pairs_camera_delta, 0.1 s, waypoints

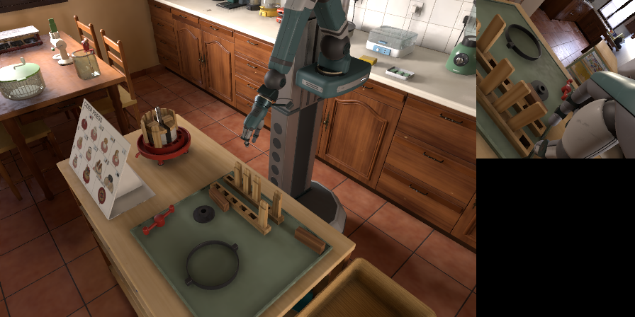R 46 -61 1194, -12 77 63, -62 43 -65, 13, tips 15 27 125, 15 67 125, 7 44 75. Base. Camera 1715, -2 -78 -63

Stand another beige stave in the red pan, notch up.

position x=-1 y=-1 z=+1 grip=-1 thumb thumb_x=+0 thumb_y=+0 thumb_z=+0 index index_x=+0 index_y=+0 index_z=+0 middle middle_x=+0 middle_y=+0 middle_z=-1 | base forward=+70 left=-4 turn_left=-7.2
